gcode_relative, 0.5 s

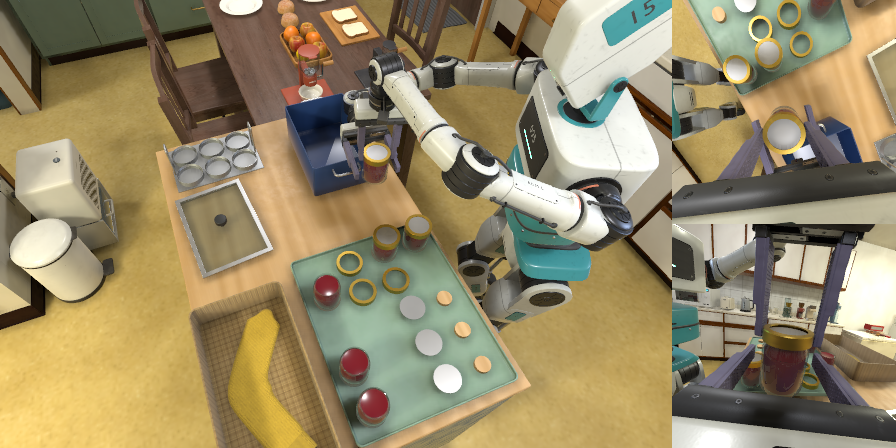R 504 -11 183, -30 95 -8, 95 31 0, 104. L 508 -25 233, 0 1 -100, 99 16 0, 73. Base. Camera 553 795 1068, 4 -57 -82, -100 -8 0

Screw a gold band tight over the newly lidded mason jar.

T1 G91 G1 X0.3 Y-0.5 Z0.2 A0.0 B0.0 C0.0 S64.3
T2 G91 G1 X1.5 Y-1.2 Z-0.5 A0.0 B-0.2 C0.1 S65.5
